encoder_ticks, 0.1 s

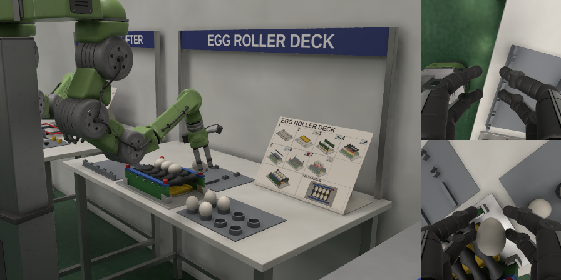R joints 3 -29 71 73 143 114 -80, 523 -214 992, 36 0 -93, -72 -64 -28, 32, tips 18 -24 146, 18 24 147, -18 27 147, -18 -27 147. L joints 32 15 52 40 128 137 -87, 518 474 988, 0 0 -100, 100 -5 0, 22, tips 18 18 147, 18 -19 147, -18 -19 147, -18 19 146. Torso joints 795. Base. Camera -735 -1071 1434, 81 54 -23, 55 -83 0
2080,1717,2853,2878,3678,3346,1137,32,18,-24,146,18,24,147,-18,27,147,-18,-27,147,2415,2220,2637,2508,3507,3604,1061,22,18,18,147,18,-19,147,-18,-19,147,-18,19,146,795,0,0,2048

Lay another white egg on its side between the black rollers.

1986,1642,2757,3025,3706,3098,1259,32,18,-24,147,18,25,147,-18,14,143,-18,-14,144,2415,2221,2635,2508,3508,3604,1062,22,18,19,147,18,-19,147,-18,-18,147,-18,18,146,795,0,0,2048
